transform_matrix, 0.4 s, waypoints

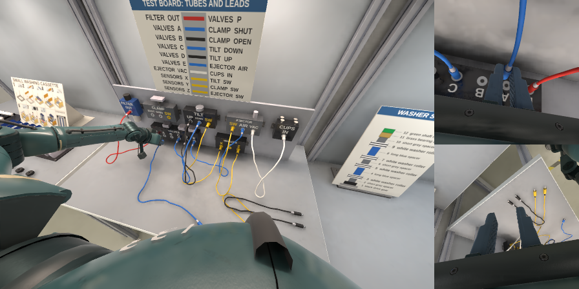R 261 -437 281, 19 34 -92, -88 47 -1, 28. L 553 447 67, 58 0 -81, 0 100 0, 11. Base. Head 15 45. Camera 108 21 590, 68 18 -71, 26 -97 0
right matrix: -0.434 -0.880 0.192 0.261 -0.811 0.475 0.341 -0.437 -0.391 -0.008 -0.920 0.281; gripper: 0.028
left matrix: -0.812 0.003 0.584 0.553 0.001 1.000 -0.004 0.447 -0.584 -0.003 -0.812 0.067; gripper: 0.011
base: 0.000 0.000 0.000
head: 0.262 0.785

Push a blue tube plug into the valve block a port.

left matrix: -0.807 -0.005 0.591 0.558 -0.004 1.000 0.002 0.449 -0.591 0.000 -0.807 0.067; gripper: 0.000
